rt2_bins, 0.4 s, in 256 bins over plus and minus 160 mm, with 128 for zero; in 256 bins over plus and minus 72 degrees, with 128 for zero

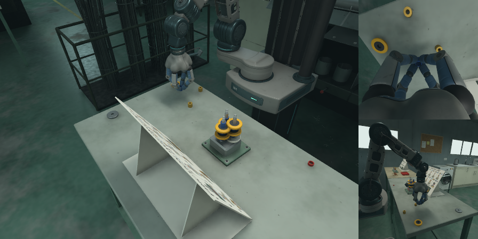R 388 -146 926, 0 0 -100, 86 51 0, 12, tips 0 -15 155, 16 0 155, 0 16 155, -15 0 155. Base. Camera 894 598 1503, -41 -64 -65, -80 59 -6

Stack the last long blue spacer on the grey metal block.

0 136 192 162 128 128 128 255 128 128 128 128 128 128 128 128 128 128 128 128 128 128 128
